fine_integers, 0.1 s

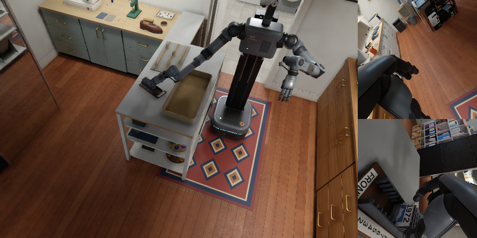R 497 -743 72, -23 -54 -81, 85 -51 10, 35, tips 17 11 124, 27 81 125, 6 43 74, -13 40 65. L 571 207 380, 0 0 -100, -100 0 0, 96, tips 17 13 122, 29 -106 123, 6 -107 125, -18 -107 121. Base. Camera 1910 -187 1583, -59 -13 -79, -29 96 6
49671,-74313,7195,23453,12712,-6776,3524,1656,1057,12376,2667,8114,12468,560,4348,7356,-1313,4023,6546,57055,20725,37975,22207,-22208,-4,9600,1695,1267,12196,2906,-10600,12348,560,-10692,12458,-1799,-10702,12099,0,0,0

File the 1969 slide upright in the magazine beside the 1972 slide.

47713,-73548,9491,23452,12702,-6774,3512,1605,1077,12378,2636,8090,12498,560,4358,7406,-1328,4030,6574,57011,20741,37995,22199,-22199,-18,9600,1695,1267,12196,2906,-10599,12349,560,-10691,12459,-1799,-10702,12099,-1,-4,1
